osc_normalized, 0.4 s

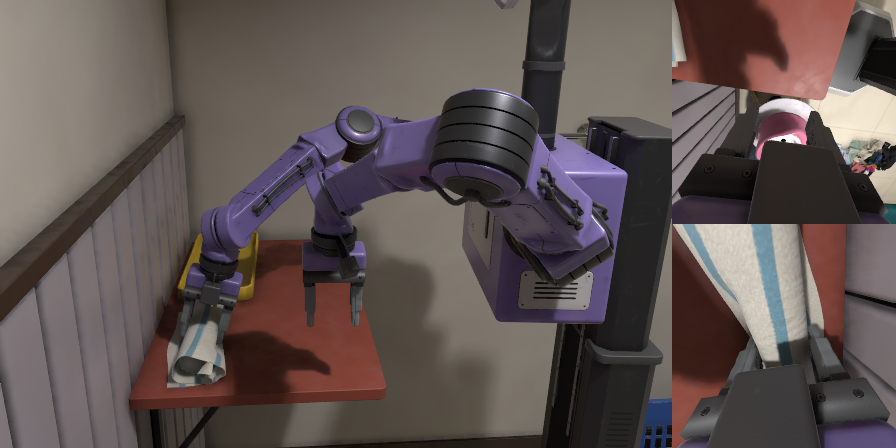R 627 17 809, 26 2 -97, 96 8 26, 56. L 382 141 910, 1 -9 -100, -100 -9 -1, 60. Base. Camera 351 1021 1356, 3 -95 -31, -100 -3 1

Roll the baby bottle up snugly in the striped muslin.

[-0.002, -0.001, 0.043, 0.000, 0.000, 0.000, -0.05, 0.000, 0.000, 0.000, 0.000, 0.000, 0.000, -0.27, 0.000, 0.000, 0.000]
